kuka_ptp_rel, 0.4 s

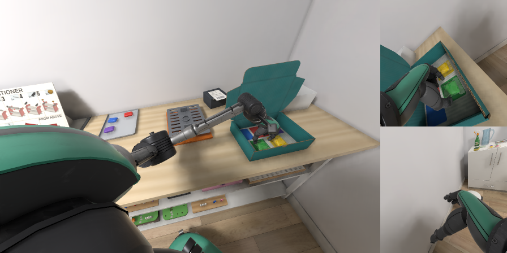R joints -10 10 1 143 131 104 -60, 354 -407 100, 65 -40 -64, -53 -85 -1, 96, tips 15 -12 123, 21 106 124, 4 106 125, -13 107 122, -28 104 102. L joints 52 23 -42 89 46 -72 -2, 585 54 40, 0 1 -100, -75 66 1, 33, tips 15 -14 124, 15 -80 125, 6 -43 74, -10 -41 66, -21 -39 59. Torso joints 234. Base. Head 38 36. Camera 129 54 472, 55 49 -67, 61 -79 -8

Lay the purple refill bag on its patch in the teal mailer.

R: PTP_REL {A1 0.04, A2 0.00, A3 -0.05, A4 -0.01, A5 -0.05, A6 0.03, A7 -0.01}
L: PTP_REL {A1 2.58, A2 5.58, A3 3.46, A4 12.01, A5 -2.07, A6 -13.49, A7 11.92}
